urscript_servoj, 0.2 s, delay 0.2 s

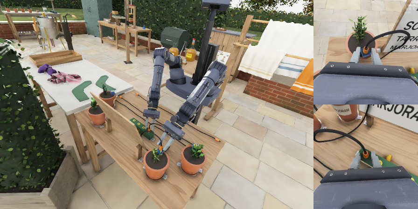R joints -19 72 -5 73 -28 -1 6, 673 71 72, 58 40 -71, 57 -82 0, 32. L joints 4 60 -8 56 1 18 -20, 789 270 167, 70 -7 -71, -9 -100 0, 32. Torso joints 531. Base. Camera 1210 541 759, -64 -51 -57, -66 74 8
servoj([-0.3319, 1.2480, -0.0798, 1.2788, -0.4943, -0.0241, 0.1089]) # right
rq_move(180) # right
servoj([0.0713, 1.0503, -0.1378, 0.9748, 0.0139, 0.3102, -0.3408]) # left
rq_move(180) # left
set_torso([0.531])
set_base([0.000, 0.000, 0.0000])

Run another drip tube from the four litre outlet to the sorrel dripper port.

servoj([-0.3692, 1.0580, -0.1218, 1.5149, -0.4779, -0.0747, 0.1117]) # right
servoj([0.0377, 0.8419, -0.1535, 1.2341, 0.0038, 0.2600, -0.3354]) # left
